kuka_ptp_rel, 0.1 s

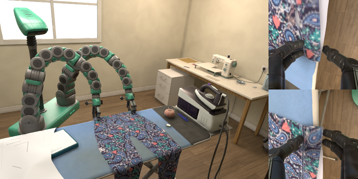R joints -31 5 -15 28 2 18 -95, 476 -53 4, 23 -40 -89, -61 65 -45, 38, tips 0 -29 145, 12 27 146, -12 27 146. L joints -9 9 14 24 -4 13 -52, 682 142 5, 31 -33 -89, -61 64 -46, 37, tips 0 27 146, 12 -26 146, -12 -28 146. Camera 1015 -1205 805, -22 89 -40, 96 27 7

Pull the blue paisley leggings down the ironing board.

R: PTP_REL {A1 -0.06, A2 -0.04, A3 0.01, A4 -0.03, A5 -0.02, A6 0.08, A7 -0.01}
R: GRIP(30.0)
R: SET_index({index_x 0.0, index_y -1.4, index_z 0.0})
R: SET_middle({middle_x 0.0, middle_y -1.4, middle_z 0.0})
L: PTP_REL {A1 0.03, A2 -0.05, A3 -0.03, A4 -0.02, A5 0.01, A6 0.07, A7 0.05}
L: GRIP(29.5)
L: SET_thumb({thumb_x 0.0, thumb_y -1.5, thumb_z 0.0})
L: SET_middle({middle_x 0.0, middle_y 0.9, middle_z 0.0})
